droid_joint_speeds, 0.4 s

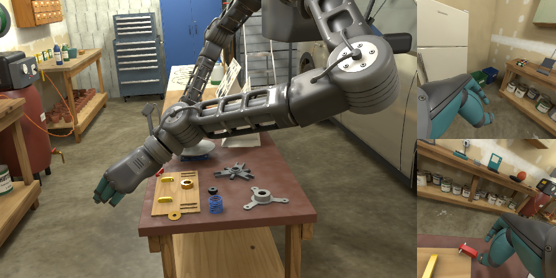R joints 38 54 -98 75 -11 -30 132, 452 -398 73, 8 16 -98, 90 -44 0, 17, tips 15 24 125, 15 69 126, 6 43 74, -10 41 66. L joints -12 62 -19 114 -3 -47 132, 510 396 325, 57 -35 -74, -52 -85 0, 11, tips 15 -28 124, 15 -65 126, 6 -43 74, -10 -41 66. Torso joints 659. Base. Camera 322 1141 704, -5 -94 -34, -100 7 -6

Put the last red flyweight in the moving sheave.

[-0.07, -0.21, 0.05, -0.23, 0.00, -0.04, 0.03, 0.82, 0.000, 0.000, 0.000, 0.000, 0.000, 0.000, 0.000, 0.000, 0.000, 0.000, 0.000, 0.000, 0.00, 0.00, 0.00, 0.00, 0.00, 0.00, 0.00, 0.89, 0.000, 0.000, 0.000, 0.000, 0.000, 0.000, 0.000, 0.000, 0.000, 0.000, 0.000, 0.000, 0.000, 0.000, 0.000, 0.000]
